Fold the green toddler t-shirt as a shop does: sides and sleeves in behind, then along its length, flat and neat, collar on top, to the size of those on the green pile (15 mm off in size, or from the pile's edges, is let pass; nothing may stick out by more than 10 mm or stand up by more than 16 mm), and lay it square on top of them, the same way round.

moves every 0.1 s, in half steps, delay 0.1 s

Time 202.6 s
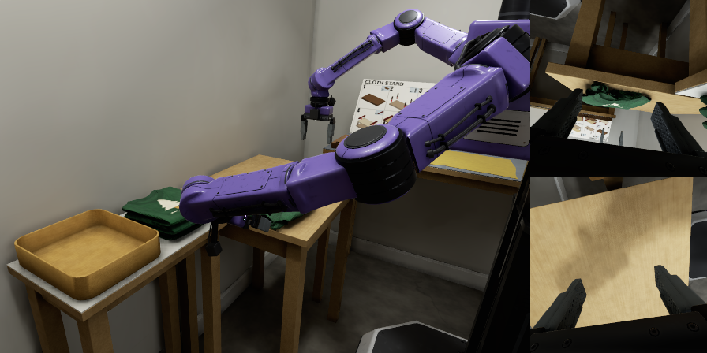C520 R551572551500600500587500451094e621471551 L495597432541557571413500549093e541532357

L503472511489514508500
L506460514485518512500
L508450520481524515500
L510444521477528518500
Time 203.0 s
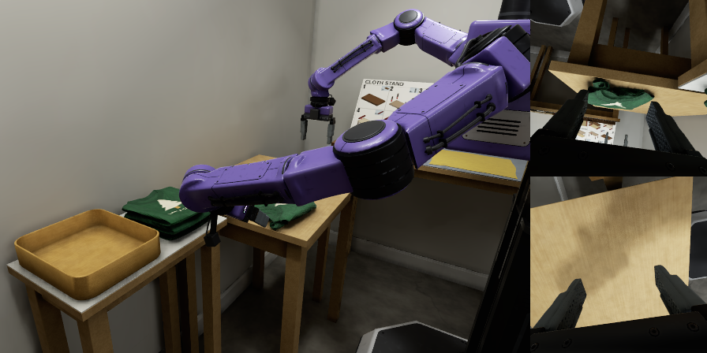C520 R551572551500600500587500451094e621471551 L495593434542562566416499555080e539530356

L510446523477530519500
L512452524474532520500
L513466527476532521500
L515476528477534522500
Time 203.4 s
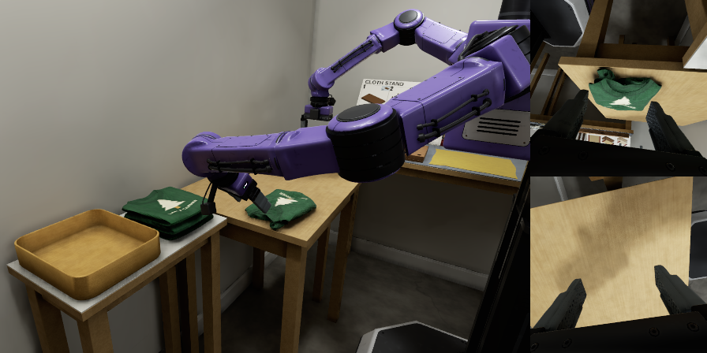C520 R551572551500600500587500451094e621471551 L497585437545574551426499567080e536525358

L517488529483536520500
L517496529489538521500
L518500530493540519500
L517502532494542520500
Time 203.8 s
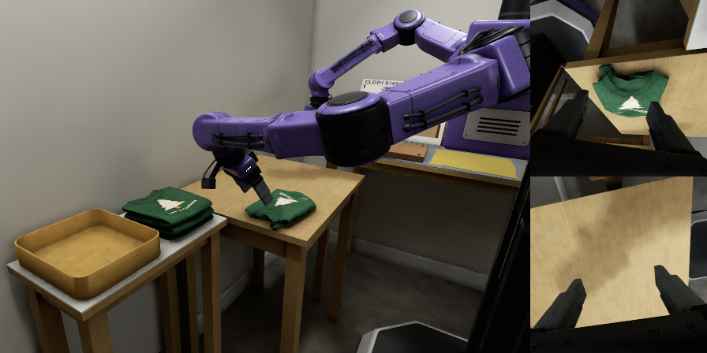C520 R551572551500600500587500451094e621471551 L499582442543583534440498580080e533521363

L518502534496542521500
L520504535496542521500
L520504535496542521500
L520504535496542521500
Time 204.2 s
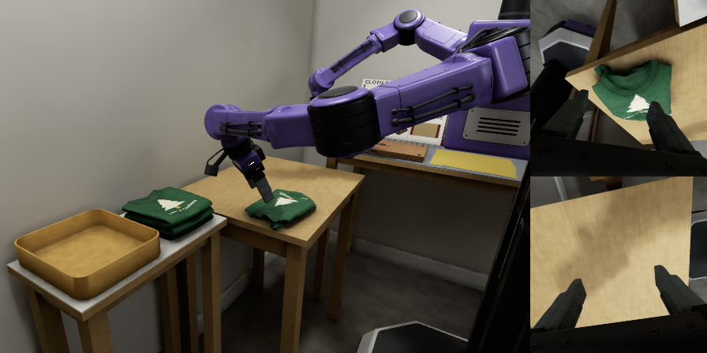C520 R551572551500600500587500451094e621471551 L502583447541589523460495592080e530520368

L522504536497540519500
L522504536497540519500e491500536
L521504538495540518500
L521506538494542520500
